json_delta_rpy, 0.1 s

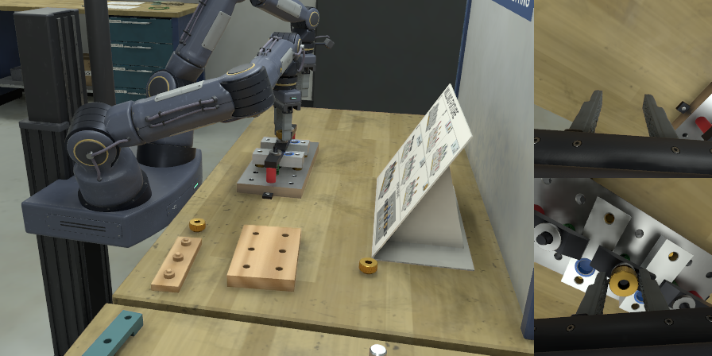R 382 170 102, 0 -1 -100, -61 79 0, 38. L 362 518 132, 0 0 -100, 50 -87 0, 49. Base. Camera 695 -1230 559, -23 90 -38, 97 25 1

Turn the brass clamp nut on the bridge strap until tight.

{"right": {"position": {"x": -0.2, "y": 0.6, "z": -0.1}, "rotation": {"roll": 0.0, "pitch": 0.0, "yaw": 1.1}, "grip": 0.17}}
